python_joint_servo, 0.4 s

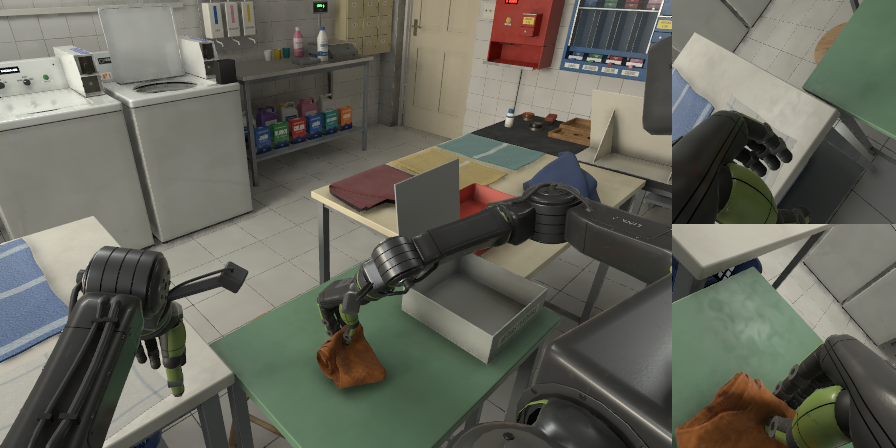R joints 84 10 -95 93 -130 68 -112, 495 91 882, -1 -1 -100, 91 41 -2, 7, tips 14 30 125, 20 53 126, 3 52 127, -13 48 122, -28 49 109. L joints 78 81 -65 111 83 -76 19, 440 379 1000, -13 3 -99, -97 18 13, 44, tips 15 -17 125, 21 -76 126, 4 -76 125, -13 -77 122, -28 -78 109. Torso joints 388. Base. Camera -39 409 1468, 75 -44 -49, -51 -86 0
right.servo_j([1.462, 0.169, -1.654, 1.619, -2.267, 1.188, -1.961])
right.gripper.move(0.007)
right.move_thumb(0.014, 0.030, 0.125)
right.move_index(0.020, 0.053, 0.126)
right.move_middle(0.003, 0.052, 0.127)
right.move_ring(-0.013, 0.048, 0.122)
right.move_little(-0.028, 0.049, 0.109)
left.servo_j([1.366, 1.414, -1.133, 1.941, 1.447, -1.320, 0.338])
left.gripper.move(0.044)
left.move_thumb(0.015, -0.017, 0.125)
left.move_index(0.021, -0.076, 0.126)
left.move_middle(0.004, -0.076, 0.125)
left.move_ring(-0.013, -0.077, 0.122)
left.move_little(-0.028, -0.078, 0.109)
torso.move(0.388)
base.move(0.000, 0.000, 0.000)

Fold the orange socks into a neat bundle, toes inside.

right.servo_j([1.432, 0.117, -1.668, 1.479, -2.272, 1.118, -2.016])
right.gripper.move(0.001)
right.move_thumb(0.017, 0.057, 0.116)
right.move_index(0.020, 0.039, 0.120)
right.move_middle(0.004, 0.041, 0.122)
right.move_ring(-0.013, 0.047, 0.121)
right.move_little(-0.028, 0.050, 0.109)
left.move_middle(0.004, -0.077, 0.125)
left.move_little(-0.028, -0.079, 0.109)
